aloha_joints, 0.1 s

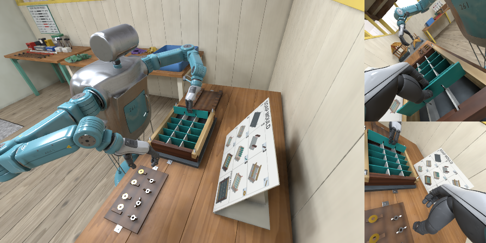R joints 110 93 -81 126 100 -67 -1, 424 -345 172, 0 0 -100, 82 57 0, 52, tips 15 13 124, 21 80 125, 4 80 125. L joints 108 53 -97 116 115 -48 -34, 439 102 106, -1 -11 -99, -4 99 -11, 0, tips 16 -38 124, 21 -52 126, 4 -53 125. Torso joints 213. Base. Camera 726 -631 660, -33 71 -63, 93 37 -7
[1.882, 0.918, -1.700, 2.026, 2.010, -0.837, -0.590, 0.00, 0.016, -0.038, 0.124, 0.021, -0.052, 0.126, 0.004, -0.053, 0.125, 1.920, 1.626, -1.417, 2.195, 1.750, -1.163, -0.023, 0.54, 0.015, 0.013, 0.124, 0.021, 0.080, 0.125, 0.004, 0.080, 0.125, 0.213, 0.000, 0.000, 0.000]

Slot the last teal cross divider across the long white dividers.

[1.845, 0.918, -1.707, 2.019, 1.996, -0.819, -0.615, 0.00, 0.018, -0.051, 0.120, 0.020, -0.042, 0.121, 0.004, -0.050, 0.123, 1.920, 1.626, -1.417, 2.195, 1.750, -1.163, -0.023, 0.54, 0.015, 0.013, 0.124, 0.021, 0.080, 0.125, 0.004, 0.080, 0.125, 0.213, 0.000, 0.000, 0.000]
